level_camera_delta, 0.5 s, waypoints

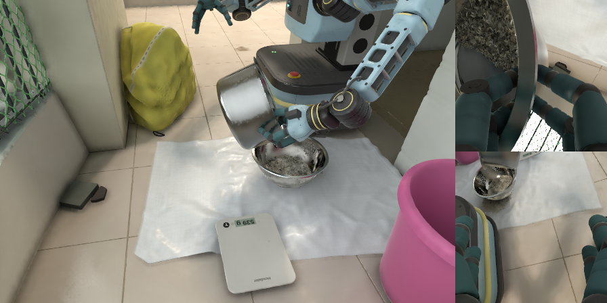R -56 323 1188, 16 65 -75, -97 24 0, 112, tips 19 -66 131, 19 66 131, -19 66 131, -19 -66 131. L 105 446 655, -70 57 43, -12 50 -86, 0, tips 19 7 130, 19 -6 130, -19 -9 132, -19 3 128. Camera 713, 0 62 79, 100 -1 0

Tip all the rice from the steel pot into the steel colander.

R500500500500500500500 L516493512495512537500t499481490i501533474m501534476r501471477
